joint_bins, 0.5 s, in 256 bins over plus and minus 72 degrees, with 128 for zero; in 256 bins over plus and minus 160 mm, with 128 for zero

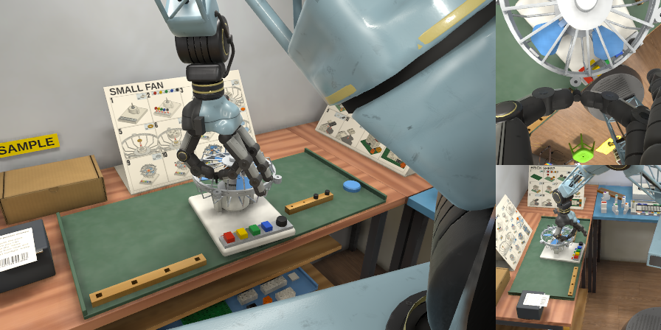R joints -45 43 -48 115 41 44 97, 636 66 169, -4 -6 -100, -57 -82 7, 8, tips 0 -18 157, 30 101 174, 0 13 160, -30 101 173. Torso joints 570. Camera -49 235 566, 84 -29 -46, -32 -95 1

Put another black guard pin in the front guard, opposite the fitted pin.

129 129 130 128 129 126 127 0 128 128 128 128 128 128 128 128 128 128 128 128 129
